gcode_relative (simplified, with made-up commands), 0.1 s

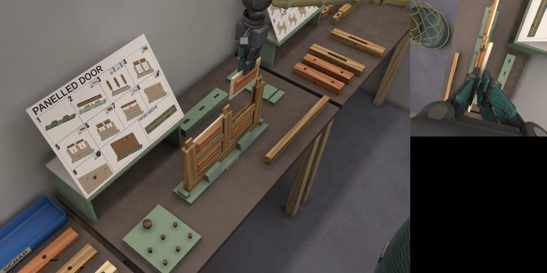R 771 -235 364, 1 7 -100, 100 -7 0, 6. Camera 285 661 1187, 38 -54 -75, -81 -58 0

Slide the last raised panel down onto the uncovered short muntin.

G91 G1 X0.3 Y-0.7 Z-2.7 A-0.2 B0.4 C0.5 S0.4
